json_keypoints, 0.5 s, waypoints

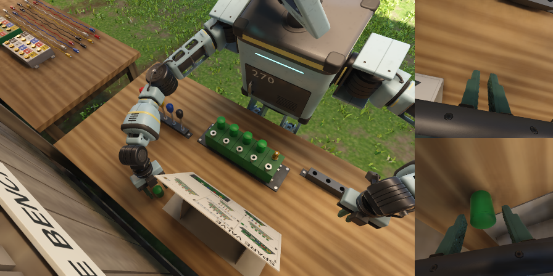R 640 -174 45, 9 33 -94, -96 27 1, 56. L 374 409 171, 0 -1 -100, 1 100 -1, 14. Base. Camera 741 174 904, -41 -33 -85, -59 81 -3
{"right": {"points": [629.3, -214.0, 157.2, 676.1, -184.2, 44.3, 603.2, -163.6, 44.9]}, "left": {"points": [373.5, 409.5, 290.5, 373.9, 425.7, 170.4, 373.7, 391.5, 170.7]}, "base": [0.0, 0.0, 0.000]}

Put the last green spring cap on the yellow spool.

{"right": {"points": [629.3, -213.8, 138.1, 676.2, -184.1, 25.2, 603.4, -163.4, 25.7]}, "left": {"points": [373.6, 409.4, 290.8, 373.9, 425.5, 170.6, 373.8, 391.4, 170.9]}, "base": [0.0, 0.1, 0.000]}
